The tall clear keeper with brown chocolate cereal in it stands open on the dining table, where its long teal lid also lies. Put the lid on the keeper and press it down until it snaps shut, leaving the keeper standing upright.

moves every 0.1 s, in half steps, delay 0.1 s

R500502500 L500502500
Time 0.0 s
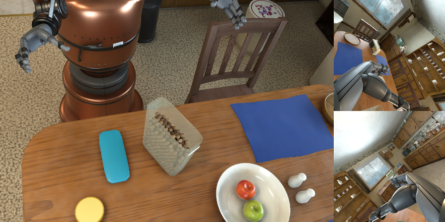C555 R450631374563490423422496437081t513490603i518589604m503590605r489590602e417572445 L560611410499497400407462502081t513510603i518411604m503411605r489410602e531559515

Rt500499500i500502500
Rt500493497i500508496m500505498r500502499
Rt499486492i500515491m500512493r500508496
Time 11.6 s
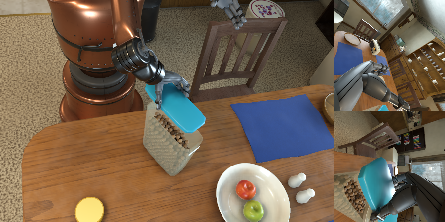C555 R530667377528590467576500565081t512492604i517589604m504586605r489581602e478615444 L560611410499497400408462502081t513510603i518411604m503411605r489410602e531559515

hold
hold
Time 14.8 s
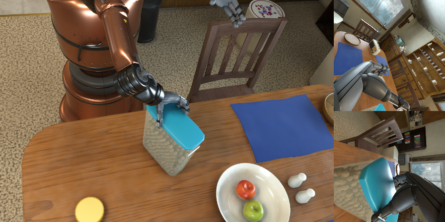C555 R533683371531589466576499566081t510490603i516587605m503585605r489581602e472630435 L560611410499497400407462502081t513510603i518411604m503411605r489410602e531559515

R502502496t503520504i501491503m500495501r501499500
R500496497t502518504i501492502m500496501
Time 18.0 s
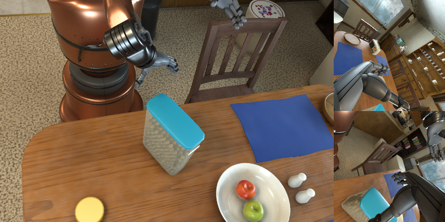C555 R516655384506599492576500566081t513480598i518599598m504599599r489599597e472610440 L560611410499497400408462502081t513510603i518411604m503411605r489410602e531559515

hold
hold
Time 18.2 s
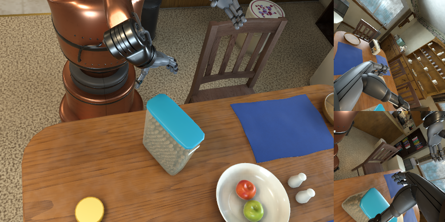C555 R516654384506599492576500566081t513480598i518599598m504599599r489599597e472610440 L560611410499497400408462502081t513510603i518411604m503411605r489410602e531559515

hold
hold
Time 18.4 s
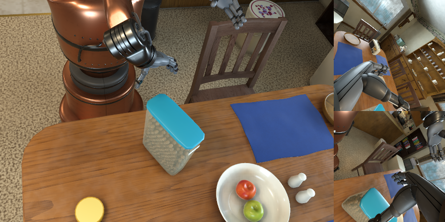C555 R516654384506599492576500566081t513480598i518599598m504599599r489599597e472610440 L560611410499497400408462502081t513510603i518411604m503411605r489410602e531559515

done
